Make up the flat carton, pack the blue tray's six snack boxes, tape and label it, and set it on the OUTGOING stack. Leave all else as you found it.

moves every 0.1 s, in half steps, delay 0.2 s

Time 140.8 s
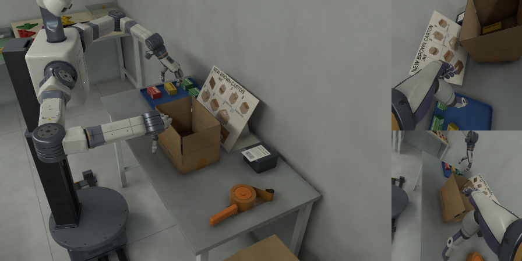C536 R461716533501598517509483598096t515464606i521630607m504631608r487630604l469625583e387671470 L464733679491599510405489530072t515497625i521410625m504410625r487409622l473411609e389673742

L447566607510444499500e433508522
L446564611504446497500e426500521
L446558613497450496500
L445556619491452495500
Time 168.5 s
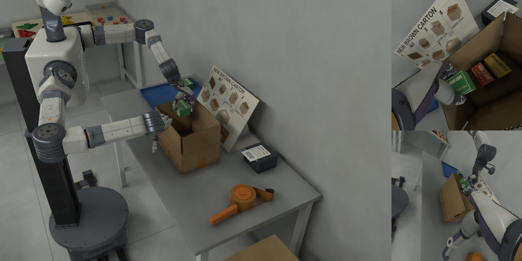C536 R461717533501599517509483598096t515464606i521630607m504631608r487630604l469625583e387671470 L484740617478597489414476455053t515488624i521420625m504420625r488420622l473423609e437671684

L500626498
L500616500
L498592502e493548479
L498564502t500483498i500509499m500505499l500501500
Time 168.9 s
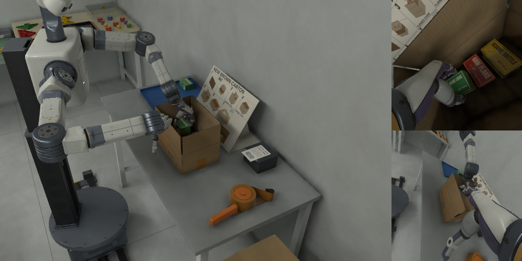C536 R461717533501598517509483598096t515464606i521630607m504631608r487630604l469625583e387671470 L484767616478597489414476455053t515488624i521420625m504420626r488420622l473423609e435686680

L502530500t500494500i500503500m500502500r500501500
Lt500501500i500499500m500499500r500499500l500499500
Lt500503500i500497500m500497500r500496500l500497500
Lt500504500i500495500m500495500r500495500l500494500
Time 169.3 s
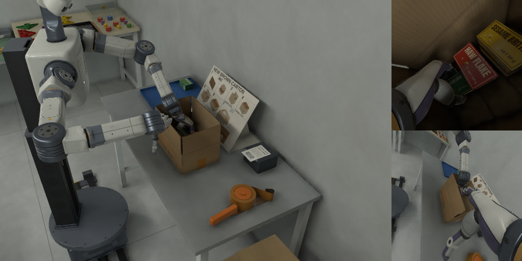C536 R461716533501599517509483598096t515464606i521630607m504631608r487630604l469625583e387671470 L484778617479597489414476455054t515489624i521420626m504419626r488420622l473423609e435691677

hold
Lr500497500l500496500
Ll500494500
Lt500499500
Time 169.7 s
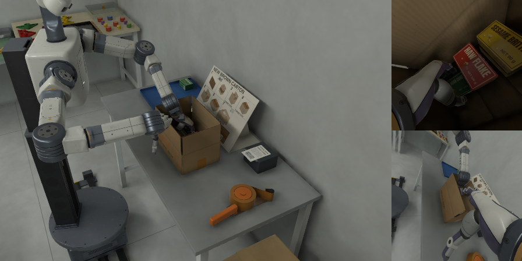C536 R461716533501598517509483598096t515464606i521630607m504631608r487630604l469625583e387671470 L484778617479597489414476455063t515493624i521415626m504414626r487415622l473416609e435691677

hold
Ll499500500
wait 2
L500474500
L500446500
L500414500
L498396500e509440521
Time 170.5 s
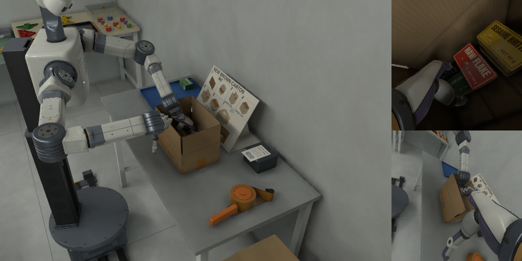C536 R461716533501598517509483598096t515464606i521630607m504631608r487630604l469625583e387671470 L484773617479597489414476455063t515492624i521415626m504414626r487414622l472412609e435688679

L500386500e509430519
L500384500
L500386500500500502500
L500386500
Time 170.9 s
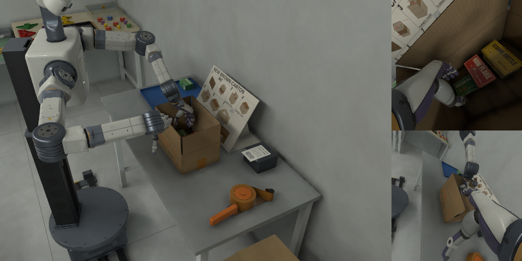C536 R461717533501598517509483598096t515464606i521630607m504631608r487630604l469625583e387671470 L483751617479597489414476455062t515492624i521415626m504414626r487414622l472412609e437675683

L500386500e499438506
L499390506502500498500t500505500i500495500m500495500r500495500l500495499e496436513
L496414543510502482500e485438539
L491444586517506467500
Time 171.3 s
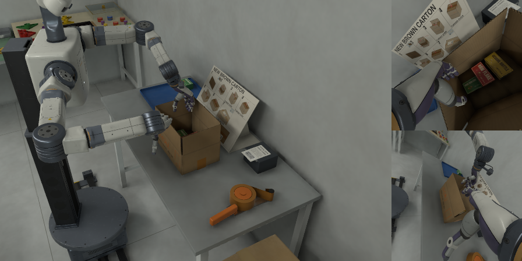C536 R461716533501598517509483598096t515464606i521630607m504631608r487630604l469625583e387671470 L483727617480597489414477454064t515493625i521414626m504413626r487413622l472411609e436663686

L489482617519506467500i500498500
L492504626516504473500
L495524628513504482500e451500592
L496530626512504488500e446500587
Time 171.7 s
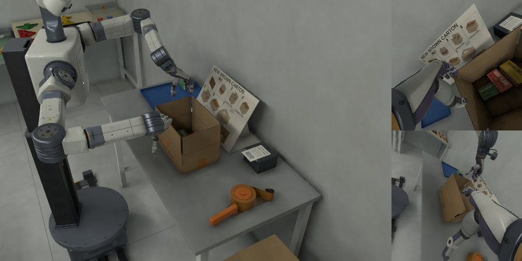C536 R461716533501598517509483598096t515464606i521630607m504631608r487630604l469625583e387671470 L483720635499600500410499456072t515497624i521409626m504410626r487409622l472407608e429656703

L496532626513504494500
L498534626514506498500
L500538625512506502500e441512567
L504540623511506506500e444508557
